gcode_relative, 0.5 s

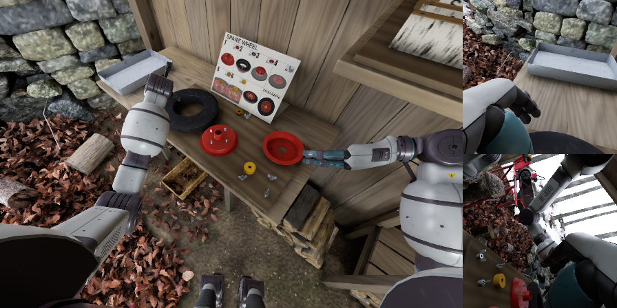R 450 -259 1051, 52 51 -69, -43 85 30, 119, tips 21 -14 152, 30 130 154, 6 130 155. L 815 390 938, 56 -17 -81, -16 -98 10, 104, tips 21 4 153, 30 -120 154, 6 -120 154. Base. Head 5 56. Camera 110 6 1528, 56 5 -83, 9 -100 0

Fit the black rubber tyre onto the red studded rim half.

T2 G91 G1 X-1.4 Y0.6 Z-7.2 A0.0 B0.0 C0.0 S92.0
T2 M100 (thumb) -0.2 -6.0 -0.4
T2 M100 (index) 0.1 6.0 -0.2
T2 M100 (middle) 0.0 4.8 0.0
